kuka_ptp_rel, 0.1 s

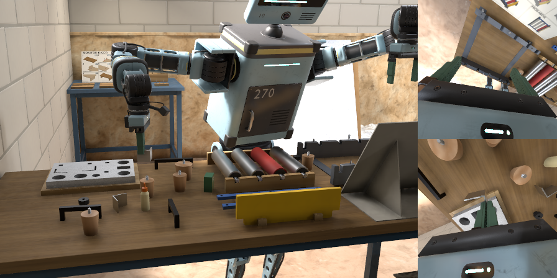R joints 91 116 -84 112 94 -78 -65, 232 -611 970, 0 1 -100, 87 -48 -1, 2. L joints 132 42 -90 90 107 -106 50, 500 244 1185, 0 1 -100, 0 -100 -1, 110. Torso joints 464. Base. Camera 1462 -1013 1363, -85 45 -27, 46 89 1

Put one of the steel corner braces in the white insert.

R: PTP_REL {A1 1.10, A2 1.19, A3 -1.47, A4 -3.83, A5 0.64, A6 0.04, A7 -7.57}
R: GRIP(0.0)
L: PTP_REL {A1 -0.06, A2 -0.02, A3 -0.03, A4 -0.03, A5 -0.02, A6 0.03, A7 -0.02}
